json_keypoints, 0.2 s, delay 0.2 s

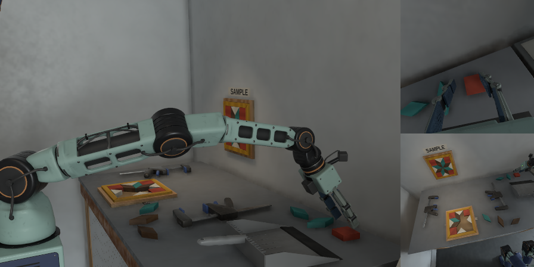R 854 -168 55, 54 -5 -84, -11 -99 -1, 68. Base. Camera 17 -1041 472, 41 90 -14, 91 -42 -3
{"arm": {"points": [789.7, -162.0, 155.5, 859.3, -124.2, 55.2, 849.5, -211.4, 53.9]}, "base": [0.0, 0.0, 0.000]}

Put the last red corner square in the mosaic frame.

{"arm": {"points": [783.8, -176.0, 145.6, 853.4, -138.3, 45.3, 843.5, -225.5, 44.0]}}
